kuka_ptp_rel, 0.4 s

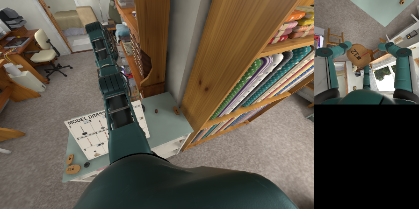R joints 1 82 38 -12 -102 -90, 745 39 1159, 31 47 -83, -11 88 46, 79, tips 0 -50 152, 36 21 152, -44 26 152. Torso joints 655. Base. Head -24 52. Camera 99 -31 1543, 56 -25 -79, -41 -91 0

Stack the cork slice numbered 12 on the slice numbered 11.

PTP_REL {A1 1.79, A2 1.65, A3 -8.40, A4 -14.24, A5 4.01, A6 -21.36}
GRIP(63.7)
